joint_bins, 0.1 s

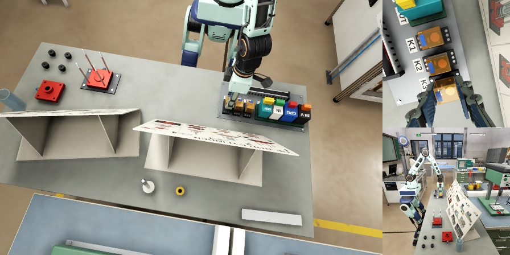R joints 0 31 13 126 -17 25 -64, 409 76 68, 0 0 -100, 100 0 0, 33. Torso joints 384. Base. Camera 846 -40 778, -39 -1 -92, -16 99 5

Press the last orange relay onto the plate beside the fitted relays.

127 129 128 128 128 128 129 1 128 128 128 128
